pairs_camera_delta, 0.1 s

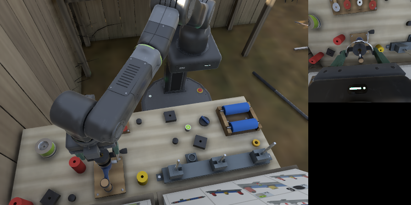R -157 144 608, -1 55 83, 98 -15 10, 85. Camera 750, 1 -55 -83

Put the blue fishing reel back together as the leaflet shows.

position x=+0 y=+1 z=+2 grip=-8
